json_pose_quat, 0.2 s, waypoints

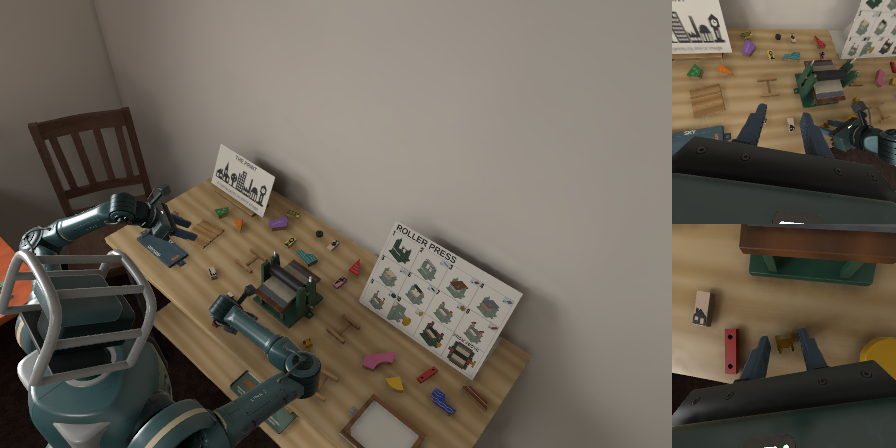R 449 66 24, 39 15 -91, 34 -94 -1, 40. L 451 276 281, 67 -25 -70, -35 -94 0, 47. Base. Camera -66 -662 1298, 57 44 -69, 65 -76 5
{"right": {"position": [0.449, 0.066, 0.024], "rotation": [0.041, -0.962, -0.169, -0.212], "gripper": 0.040}, "left": {"position": [0.451, 0.276, 0.281], "rotation": [0.070, 0.908, -0.163, 0.379], "gripper": 0.047}, "base": [0.000, 0.000, 0.000]}

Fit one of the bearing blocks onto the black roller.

{"right": {"gripper": 0.000}}
